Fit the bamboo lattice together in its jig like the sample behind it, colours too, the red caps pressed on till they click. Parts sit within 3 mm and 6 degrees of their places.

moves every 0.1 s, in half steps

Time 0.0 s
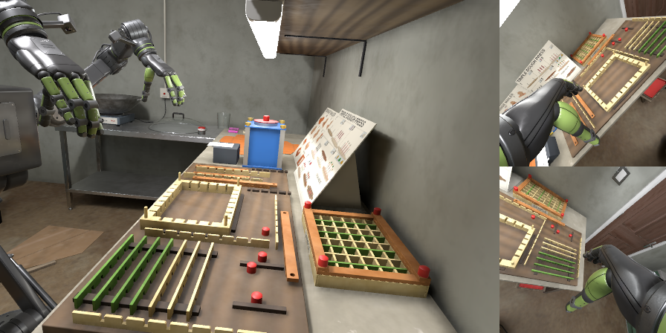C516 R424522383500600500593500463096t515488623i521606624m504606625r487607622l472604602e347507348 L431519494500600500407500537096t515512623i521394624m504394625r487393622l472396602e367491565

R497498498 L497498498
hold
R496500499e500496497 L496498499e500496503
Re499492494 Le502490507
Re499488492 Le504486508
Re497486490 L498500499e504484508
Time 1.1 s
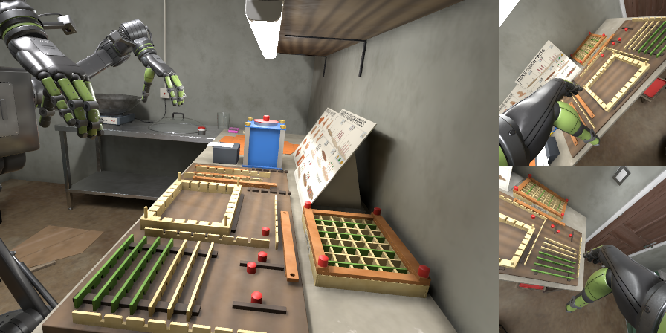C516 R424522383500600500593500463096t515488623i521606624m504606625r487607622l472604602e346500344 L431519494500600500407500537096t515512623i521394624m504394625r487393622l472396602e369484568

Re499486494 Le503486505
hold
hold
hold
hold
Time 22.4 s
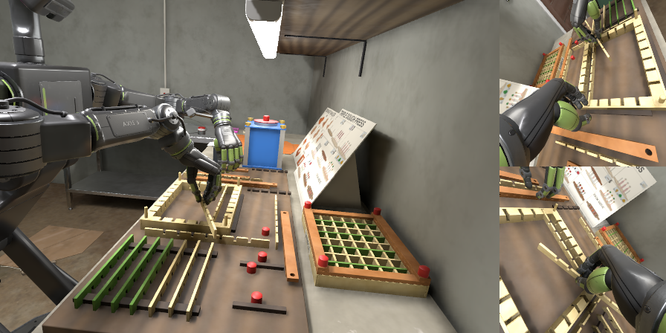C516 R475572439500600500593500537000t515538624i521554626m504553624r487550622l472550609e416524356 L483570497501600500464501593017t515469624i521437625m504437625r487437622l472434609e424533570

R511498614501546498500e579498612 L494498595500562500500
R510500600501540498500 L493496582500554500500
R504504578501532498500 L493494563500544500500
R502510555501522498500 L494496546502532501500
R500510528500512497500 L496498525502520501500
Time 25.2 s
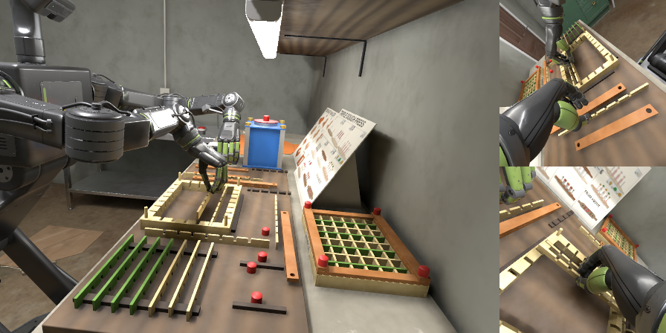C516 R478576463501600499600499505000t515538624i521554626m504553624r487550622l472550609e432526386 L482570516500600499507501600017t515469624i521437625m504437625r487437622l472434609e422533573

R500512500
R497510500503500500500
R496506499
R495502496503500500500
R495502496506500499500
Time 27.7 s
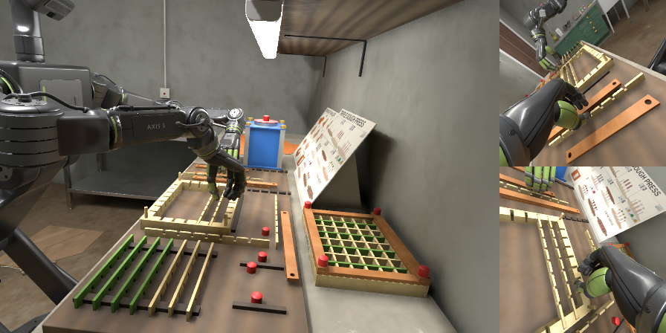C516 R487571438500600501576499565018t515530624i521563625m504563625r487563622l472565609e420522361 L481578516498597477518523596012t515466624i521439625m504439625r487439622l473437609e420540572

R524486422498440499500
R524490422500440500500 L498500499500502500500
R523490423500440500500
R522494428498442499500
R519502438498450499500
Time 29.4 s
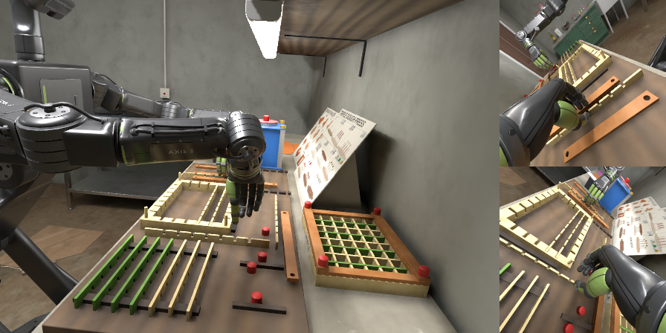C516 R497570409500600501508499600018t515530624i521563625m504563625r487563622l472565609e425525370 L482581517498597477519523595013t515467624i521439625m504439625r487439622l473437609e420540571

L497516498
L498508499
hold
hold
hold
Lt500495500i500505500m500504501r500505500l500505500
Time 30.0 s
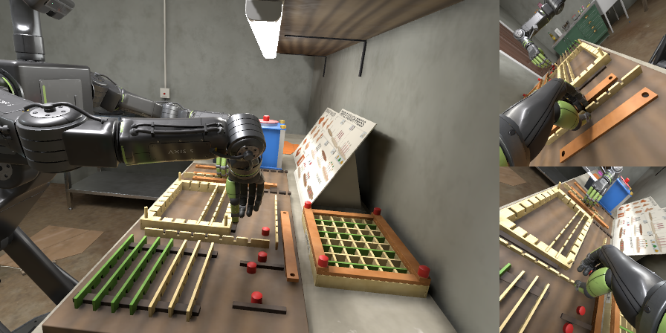C516 R497570409500600501508499600018t515530624i521563625m504563625r487563622l472565609e425525370 L482583517499597477519523595012t515467624i521439625m504441625r487439622l473437609e420541571

hold
Lt500495500i500505500m500504500r500506500l500505500
Lt500495500i500505500m500506500r500506500l500505500
Lt500499500i500501500m500503500r500506500l500506500
Lt501496498i500503498m500501499
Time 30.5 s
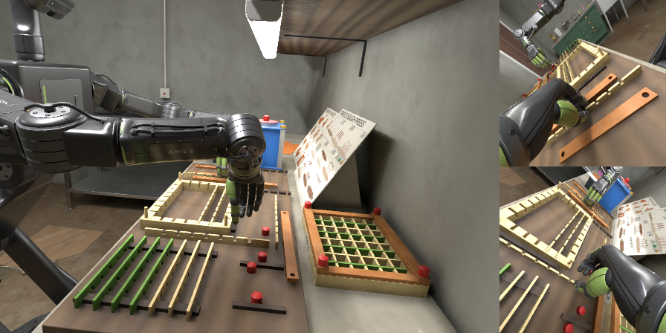C516 R497570409500600501508499600018t515530624i521563625m504563625r487563622l472565609e425525370 L482584516498597477519523595002t515463625i521444626m504447626r487448622l472446609e420541571

Lt501491496i500504497
Lt501488496i499505498m500501499r501503499
hold
Lt501490497m500502499
L498498499i500507498l500501500
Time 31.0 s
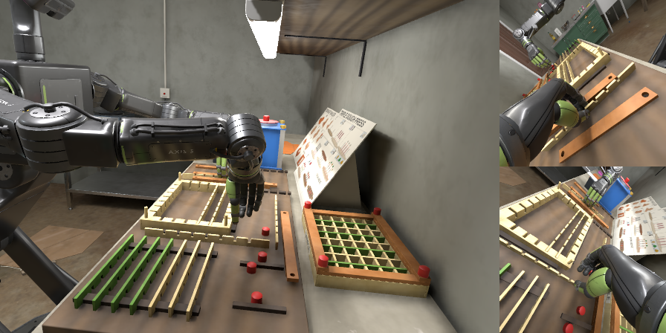C516 R497570409500600501508499600018t515530624i521563625m504563625r487563622l472565609e425525369 L482584516498597477519523595000t515460624i520444625m504446625r488450622l472448609e420541571

L498500499t500491497r500501499
L498496499
L496488499
L496476499
L498466499
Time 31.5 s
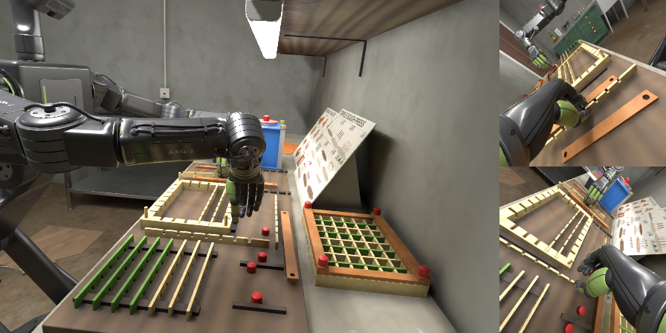C516 R497570409500600501508499600018t515530624i521563625m504563625r487563622l472565609e425525369 L482581516498597477519523595000t515461624i521444626m504447625r488450621l472449609e420541571

L498468499
hold
L498494499
hold
hold
L494478488500492500500
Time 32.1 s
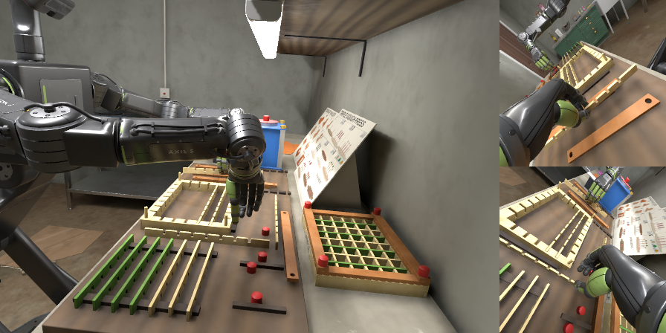C516 R497570409500600501508499600018t515530624i521563625m504563625r487563622l472565609e425525369 L482578517498597477519523595000t515461624i521444626m504447625r488450621l472449609e420540571

L493458474501482498500
L488442457503472500500
L485438442504460501500e484474523
L482460427506450502500
L481488415506442502500
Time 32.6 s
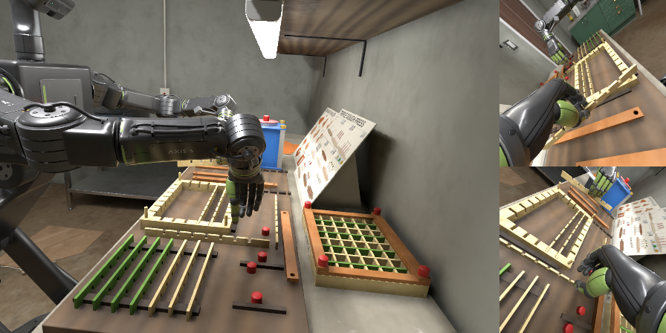C516 R497570409500600501508499600018t515530624i521563625m504563625r487563622l472565609e425525369 L479566504504598481489519598000t515461624i521444626m504447625r488450621l472449609e416535577

L479504411506440502500
L480508413503442502500
L479512414503444502500t499490496i500507497r499500500e529514470
L479512414502444504500e540532450
L480512413502440504500
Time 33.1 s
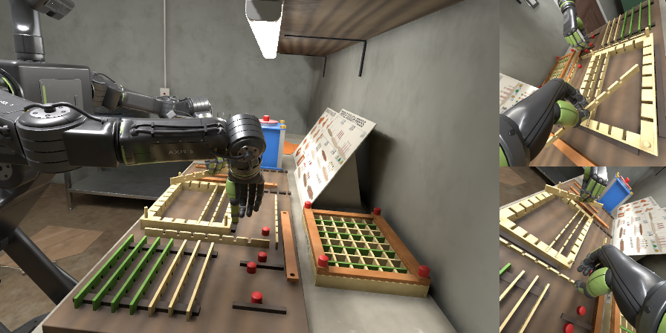C516 R497571409500600501508499600018t515530624i521563625m504563625r487563622l472565609e425525370 L474568482509599489444514582000t515461624i521445625m504446625r487449622l472449609e422537571

L482512411502438504500t500490497i499506498r501502499
L482512414502440504500
L484510421502444504500
L486510435500454503500
L487512449500464503500
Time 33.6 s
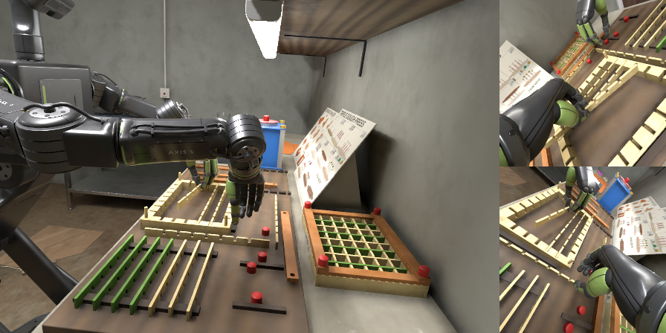C516 R497571408500600501508499600018t515530624i521563625m504563625r487563622l472565609e425525370 L470573458508600495408510538000t515461624i521444625m504446625r487449621l472449609e436545544

L491512470502476501500
L494508485500488500500
hold
L499500502
L499498502
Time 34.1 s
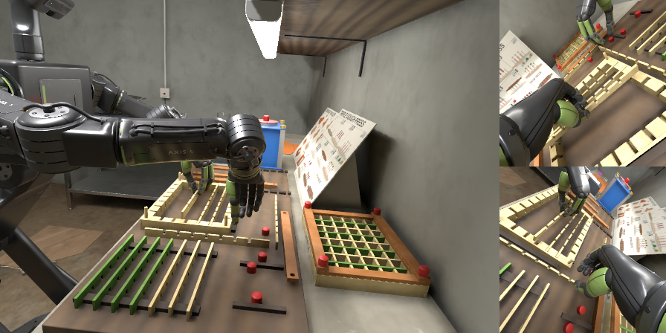C516 R497571408500600501508499600018t515530624i521563625m504563625r487563622l472565609e425525369 L469575454508600496404509527000t515461624i521444625m504446625r487449621l472449609e437547536

hold
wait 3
L499498504
Li500507497r500501500
L498498503
hold
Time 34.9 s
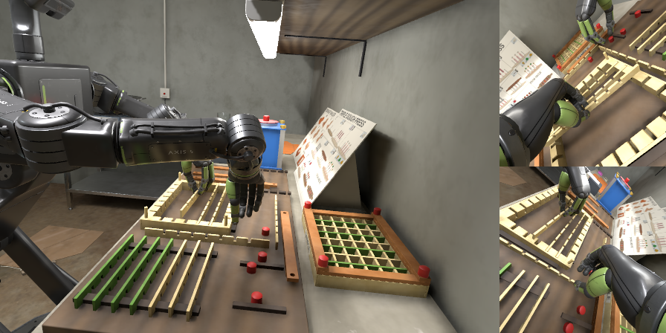C516 R497571408500600501508499600018t515530624i521563625m504563625r487563622l472565609e425525369 L469575454508600496404509527000t515461624i521445625m504446625r487449622l472449609e437547537

hold
hold
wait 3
L499498502504494501500
L499496502507490501500
L498496499506492499500
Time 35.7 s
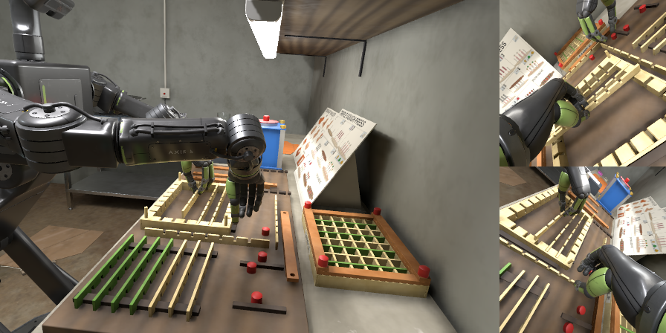C516 R497571408500600501508499600018t515530624i521563625m504563625r487563622l472565609e425525370 L469575454508600500403507523000t515461624i521445625m504446625r487449622l472449609e438547535

L497498500504496498500
L497498500501498498500
hold
hold
L500502503
L503508502
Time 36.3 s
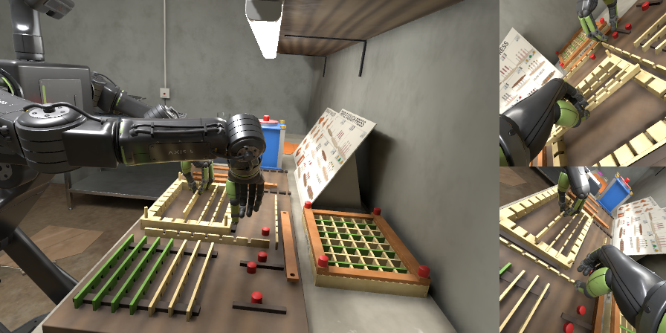C516 R497571408500600501508499600018t515530624i521563625m504563625r487563622l472565609e425525369 L469575454508600501403508522000t515461624i521445625m504446625r487449622l472449609e438547533

L503512500i499506498r501503499
L501514498
L498510499
L497506500497500500500
L496504502494500501500
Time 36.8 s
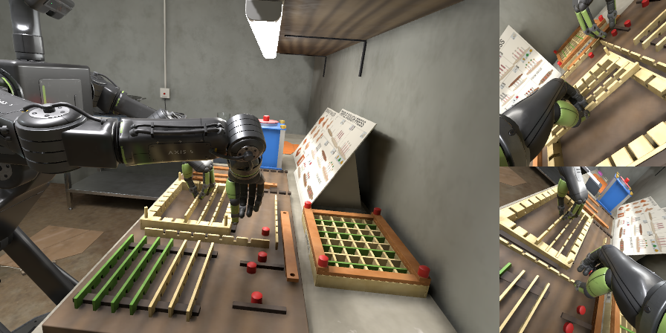C516 R497571408500600501508499600018t515530624i521563625m504563625r487563622l472565609e425525369 L470579453508600500403508522000t515461624i521445625m504446625r488449622l472449609e437549534

L495504503
L498508503e499500504
L499512502e500500503
L499508502
hold
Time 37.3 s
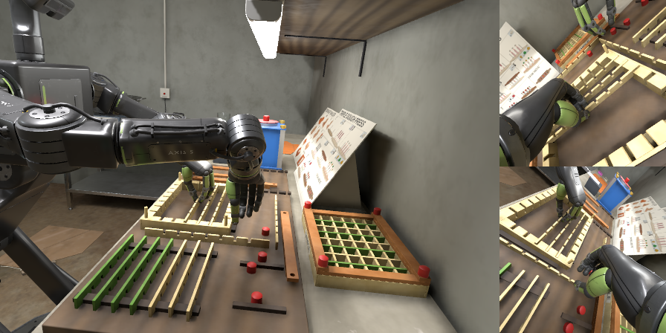C516 R497571408500600501508499600018t515530624i521563625m504563625r487563622l472565609e425525369 L470581453508600499403508522000t515461624i521445625m504446625r488449622l472449609e437550535

hold
hold
L499500502t500495498i500503499m500501500r500501499
L499504502t499500500i500501500m500501500r500501500
L499506502t500502500i500498500m500498500r500498500l500498500
L498500503t500504500i500496500m500495500r500495500l500495500
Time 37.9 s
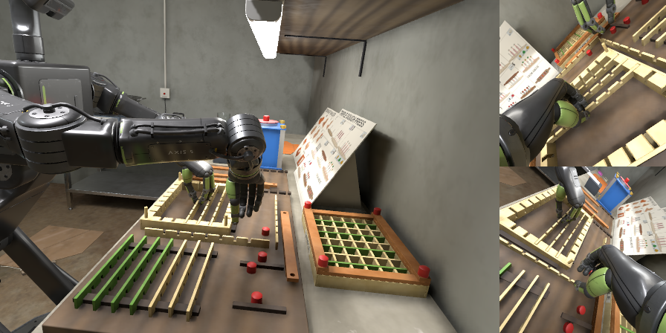C516 R497571408500600501508499600018t515530624i521563625m504563625r487563622l472565609e425525369 L470582454508600499403508522004t515463624i521443625m504446625r488448622l472447609e437550535

L498484503t500504500i500495500m500495500r500495500l500495500
L502468501i500497500
L516464500i500499500m500497500r500493500l500493500
L536470500l500493500
L562482499500498503500
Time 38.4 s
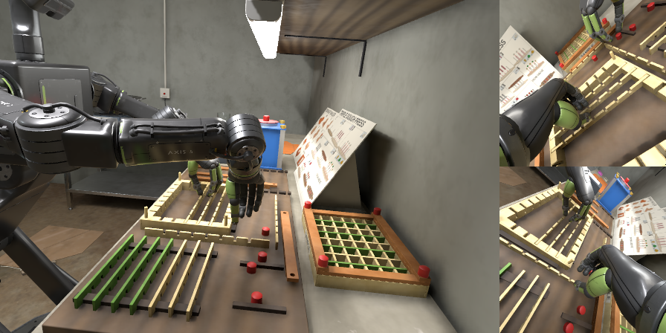C516 R497571408500600501508499600018t515530624i521563625m504563625r487563622l472565609e425525370 L476576454507600499403508521012t515466624i521440625m504440625r488439622l472438609e438547534

L584492501501498506500r500499500
L600496500e513476477
L607498501500498503500t500501500e514474470
L607500501500498503500e514474460
L605504500500500503500
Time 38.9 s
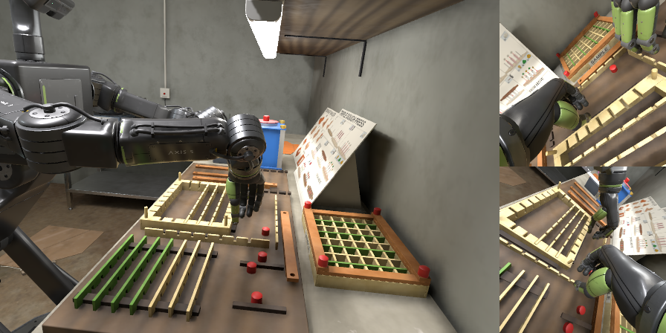C516 R497571408500600501508499600018t515530624i521563625m504563625r487563622l472565609e425525369 L504576453502600500402502520013t515467624i521440625m504439625r488438622l472437609e442540527

L597508501499500502500
L586510502499498502500
L568510501
L550508502500500500500
L527504501
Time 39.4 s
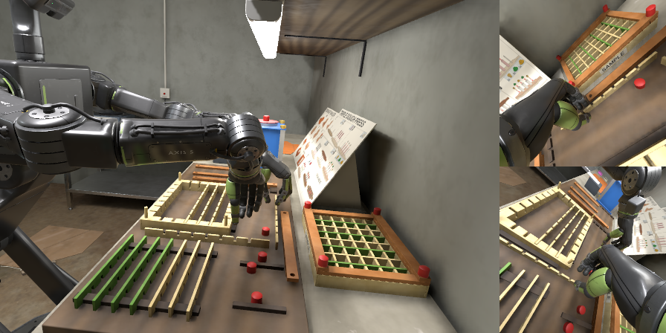C516 R497571408500600501508499600018t515530624i521563625m504563625r487563622l472565609e425525369 L523579453499600499402499519013t515467624i521440625m504439625r488438622l472437609e443535512

L512500502
hold
hold
L498498503
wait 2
L500510503500498500500
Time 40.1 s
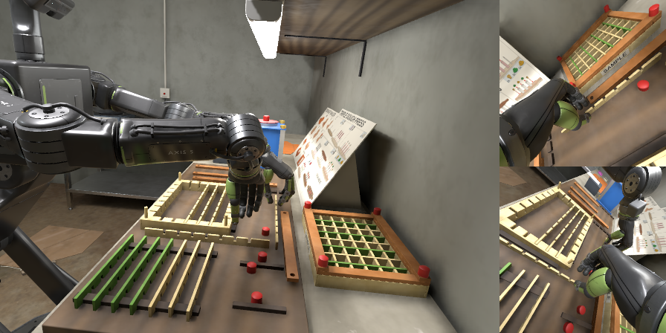C516 R497571408500600501508499600018t515530624i521563625m504563625r487563622l472565609e425525369 L524579453500600499402500519013t515467624i521440625m504439625r488438622l472437609e443535510

L503522502
L502522501
L499516502
L496508502i500499500
L496504502
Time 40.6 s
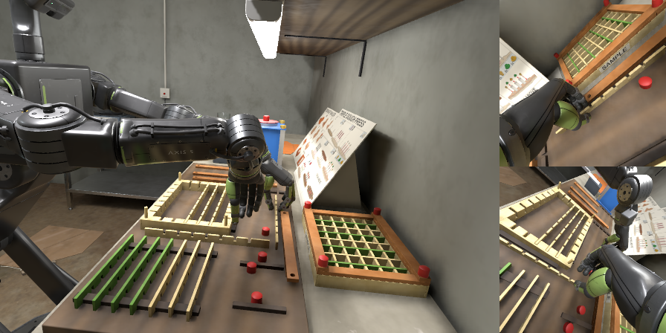C516 R497571408500600501508499600018t515530624i521563625m504563625r487563622l472565609e425525369 L525584453500600499402500519013t515467624i521440625m504439625r488438622l472437609e443536508

hold
Li500499501
hold
Lt500495500i500504500m500504500r500506500l500505500
Li500506500
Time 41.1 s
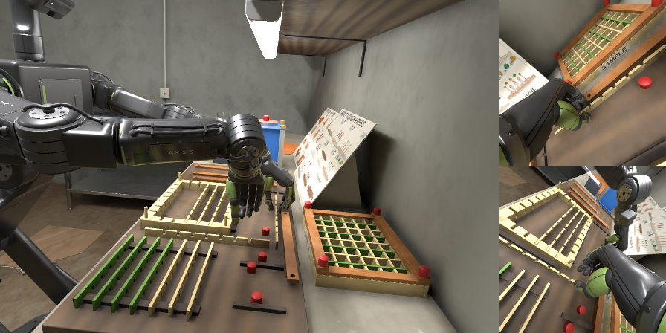C516 R497571408500600501508499600018t515530624i521563625m504563625r487563622l472565609e425525369 L525584453500600499402500519012t515466624i521440626m504440625r488440622l472438609e443537508

Lt500495500i500506500m500505500r500506499l500505500
Lt500495500i500506500m500505500r500506499l500505500
Lt500499500i500504499m500505500l500505500
Lt500499499m500502500r500504500l501505500
Lt501493497i500505498m500500499r500504500l501505500
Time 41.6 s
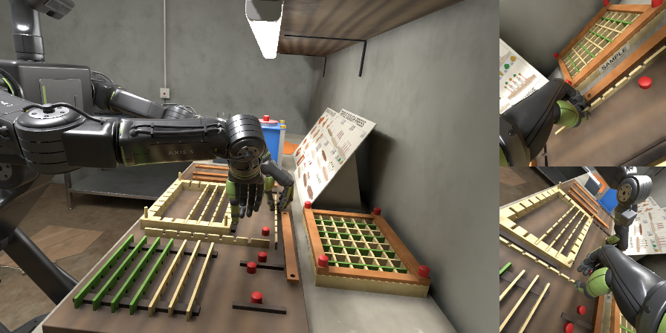C516 R497571408500600501508499600018t515530624i521563625m504563625r487563622l472565609e425525369 L525584453500600499402500519003t515464625i521446626m504447625r487449621l472446609e443536508

Lt501488496i500506498
Lt501486496i499507498m500501499r500501499
Lr501502499
Li499508497
L498500503
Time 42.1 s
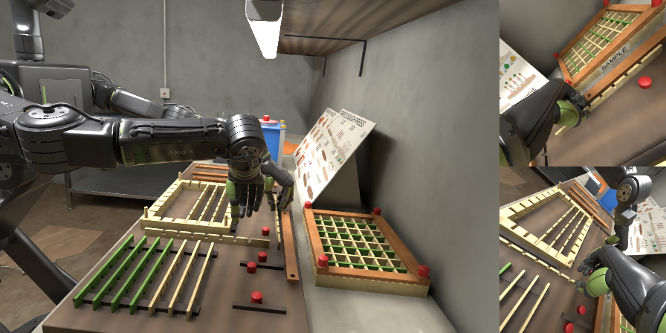C516 R497571408500600501508499600018t515530624i521563625m504563625r487563622l472565609e425525369 L525584453500600499402500519001t515461624i521445626m504446625r488449622l473450609e443537508

hold
L496494502
L496486502
L498472503
L498464503
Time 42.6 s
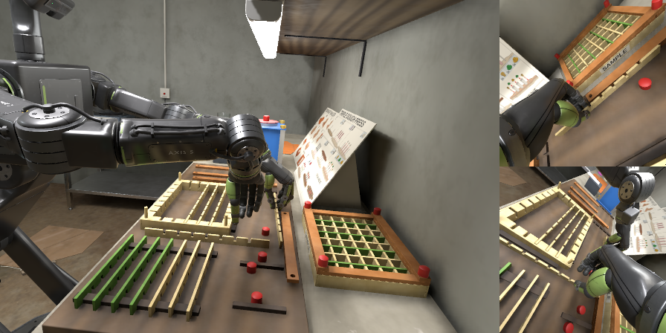C516 R497571408500600501508499600018t515530624i521563625m504563625r487563622l472565609e425525369 L525582453500600499402500518001t515461624i521445626m504446625r488450622l473450609e443536508

L498472503
hold
L497496500
L497498500
R496496502 L496496502
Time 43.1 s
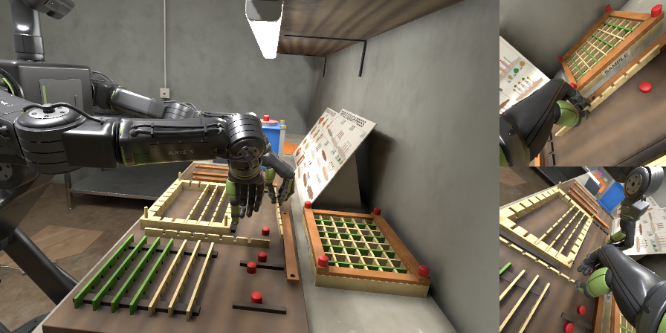C516 R497571408500600501508499600018t515530624i521563625m504563625r487563622l472565609e425525369 L525578453500600499402500519001t515461624i521445626m504446625r488450622l473450609e443534508

R485494490 L485484506
R470492473 L470470509
R454490455 L445462515e502500558
R441488443 L421460519500502500500e500502574
R436494439 L406458522
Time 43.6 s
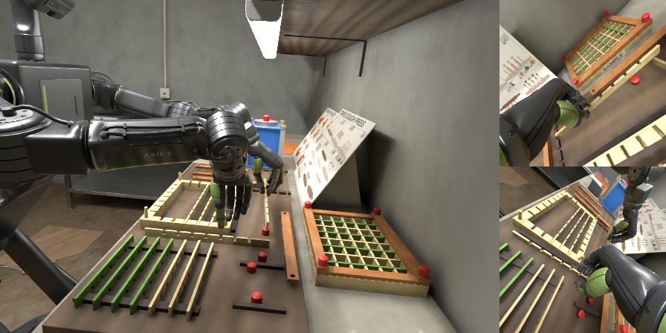C516 R488569399500600501508499600018t515530624i521563625m504563625r487563622l472565609e416526357 L514571455501600499402501519001t515461624i521445626m504446625r488450622l473450609e444535521

R441502443500500500500 L399458524500502500500
R452506451 L395468526501504498500
R463506466 L391484528
R478502480 L389504527502502501500e483518550
R489500491 L393520525500502500500e481520546
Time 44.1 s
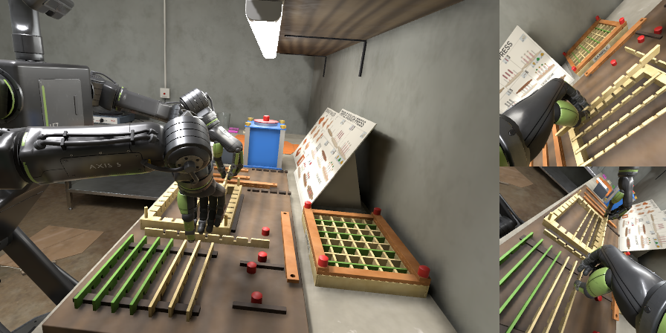C516 R477570387501600501508499600018t515530624i521563625m504563625r487563622l472565609e405527347 L488565461503600500402503521001t515461624i521445626m504446625r488450622l473450609e440539538

R494498498 L402528524500502500500
L411528521502502501500
L428524517502502501500
L447522512t500489496m501502499
L471516508
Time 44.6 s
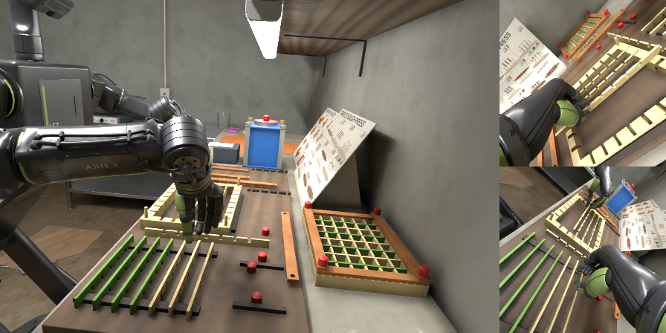C516 R476570386500600501508499600018t515530624i521563625m504563625r487563622l472565609e405527346 L464573467504600501403503523001t515461624i521445626m504447625r488450622l473450609e435545546

L488510503
L496504502
hold
hold
hold
hold
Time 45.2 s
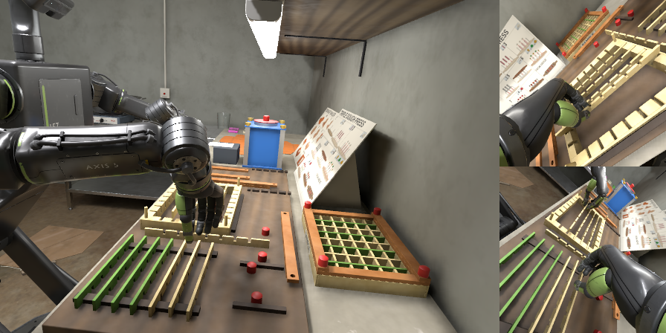C516 R476570386500600501508499600018t515530624i521563625m504563625r487563622l472565609e405527346 L463574467503600501403503523001t515462624i521445626m505447625r488450622l473450609e435546546

R498498506
hold
hold
hold
L499504502500502500500
L500510503498504499500
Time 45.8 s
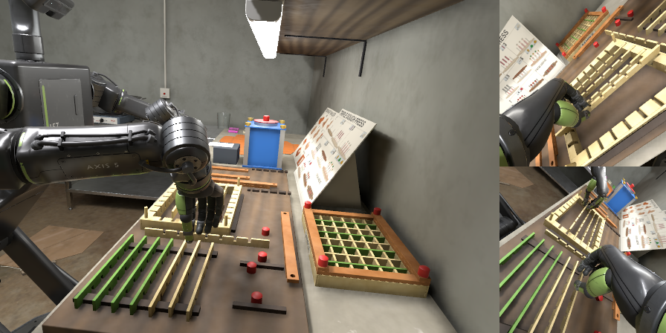C516 R476570386500600501508499600018t515530624i521563625m504563625r487563622l472565609e405527346 L463575467503600501403503524001t515462624i521445626m505447625r488450622l473450609e434546547

L502514501
L501514498
L498512499499500502500
L496508502497500500500
L496506505496500499500
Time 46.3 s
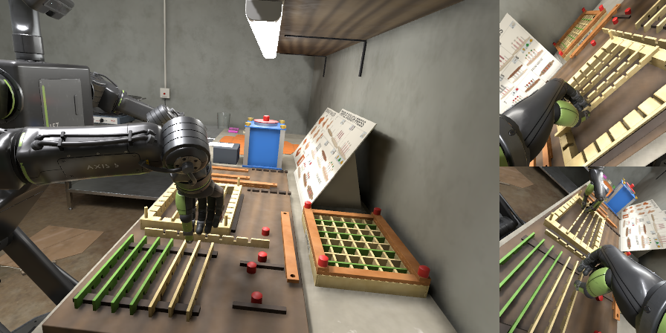C516 R476571386500600501508499600018t515530624i521563625m504563625r487563622l472565609e405527346 L463578466503600500403503525001t515462624i521445626m505447624r488450622l473450609e433548547

L496506505496500499500
L498508503
L499512502i500508497r500503498
L499508502
hold
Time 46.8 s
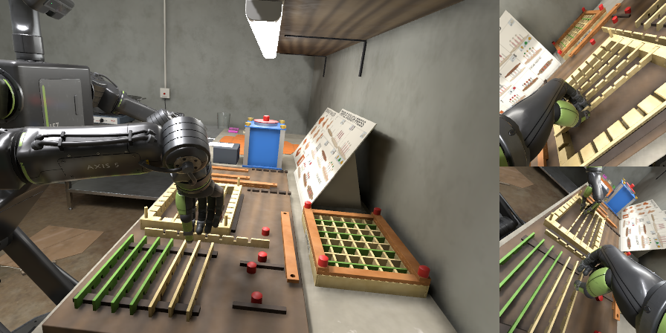C516 R476570386500600501508499600018t515530624i521563625m504563625r487563622l472565609e405527346 L463581466503600498403504525001t515461624i521445626m505447624r487450621l473450609e432550549

hold
R512500517500498500500 L498502503t500492497i499506498r500502499
R528504535500494500500 L498506503t500497499i500502499m500501500r500501500
R546508555500492500500e558496552 L499506502t500501500i500499500m500499500r500499500l500499500
R557510566498490499500 Lt500503500i500497500m500497500r500497500l500496500
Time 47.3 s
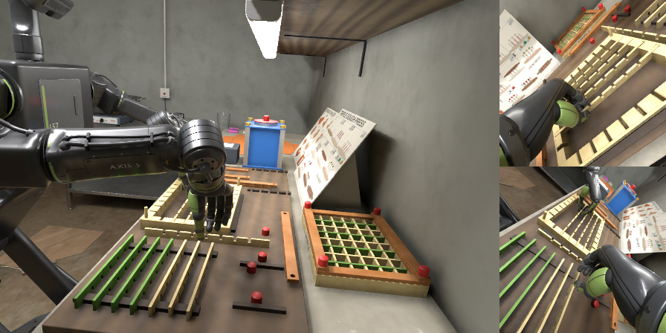C516 R482572393500600501504499600018t515530624i521563625m504563625r487563622l472565609e412527353 L463582466503600498403504525002t515463624i521444626m505447625r487450622l473450609e431550549

R560516566498488499500 L498484503t500505500i500495500m500494500r500495500l500494500
R554524561500490500500 L499468504t500508500i500492499m500489501r500488500l500489500e510478500
R541524548500492500500 L505462517500510500500t500505500i500495500m500492501r500491500
R528520535498494499500 L507468533502522501500t500502500i500498500m500497501r500493500l500493500
R514512521 L514474560502538501500l500495500
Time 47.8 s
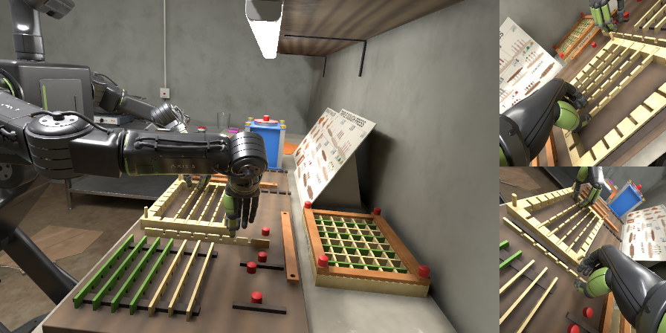C516 R496578408499600501496499600018t515530624i521563625m504563625r487563622l472565609e427528374 L464576470503600498405503532018t515470624i521437626m505437625r487438621l473438609e431545554

R504502511 L519480582500552503500
R500498503 L523484596500560503500
R499498502 L527484598502564501500
L528486599500564500500
L528488596500564500500
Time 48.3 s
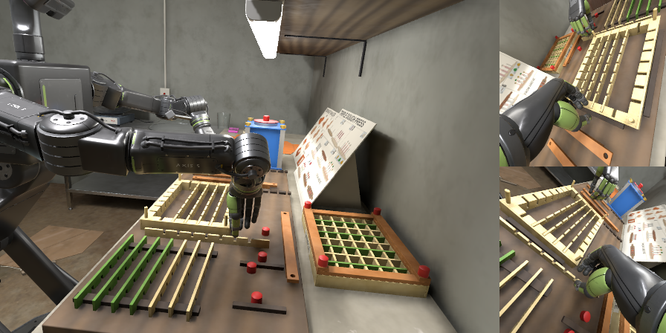C516 R497579409500600500495500600018t515530624i521563625m504563625r487563622l472565609e428528376 L471572495500600499437501577017t515469624i521437626m505437626r487437621l473434609e416534578

L525492597500564500500
L523492596500566500500
L521494589503562500500
L519494579503556500500
L514494562500546500500
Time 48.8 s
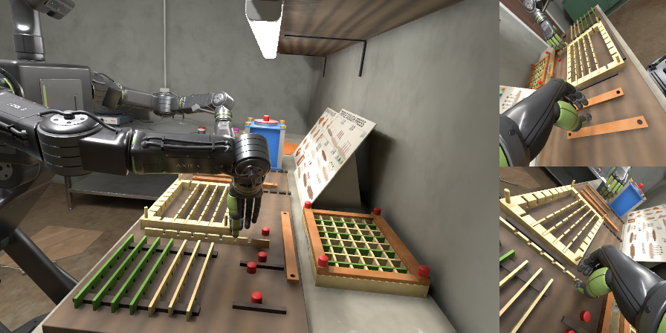C516 R497579409500600500496500600018t515530624i521563625m504563625r487563622l472565609e428528376 L478570521500600499489501599017t515469624i521437626m505437626r487437621l473434609e414533580

L511496544500534500500
L506496528501522498500
L500496513501512498500
L498498503
hold
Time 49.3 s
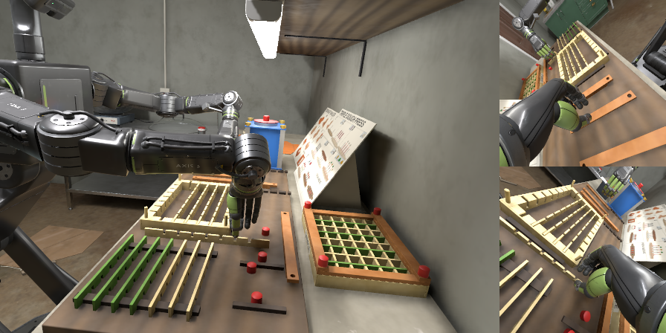C516 R497579409500600500496500600018t515530624i521563625m504563625r487563622l472565609e428528376 L480569528500600499507501600017t515469624i521437626m505437626r487437621l473434609e416532577

L498498499
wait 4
L497498498
R495498496 L498498496
hold
hold
hold
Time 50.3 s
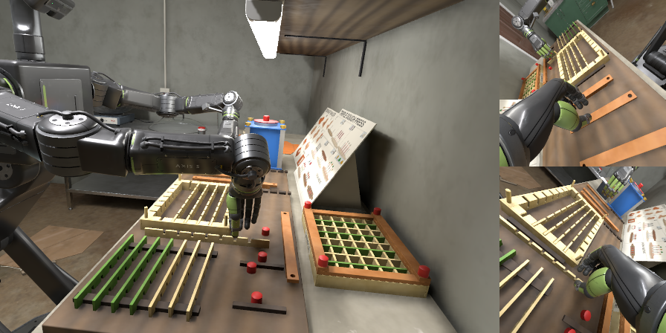C516 R497579409500600500496500600018t515530624i521563625m504563625r487563622l472565609e428528375 L480570528500600499507501600017t515469624i521437626m505437626r487437621l473434609e417533577

R497510500501498498500
R497522500
R496526499
R497520498
hold
